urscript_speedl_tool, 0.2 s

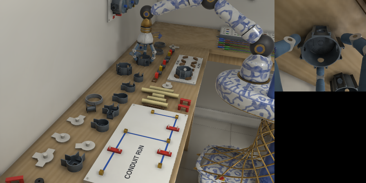R 68 616 1510, 0 100 1, -10 0 -99, 84, tips 0 -48 146, 44 25 147, -44 26 147. Base. Camera 655, 2 49 87, 100 -5 0

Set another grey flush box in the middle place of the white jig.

speedl(in_tool([-0.001, 0.000, 0.010, 0.00, 0.00, 0.00]), a=5)
rq_move(120)
set_thumb([0.000, 0.017, 0.000])
set_index([-0.009, -0.005, 0.000])
set_middle([0.009, -0.005, 0.000])
set_base([0.000, 0.000, 0.00])
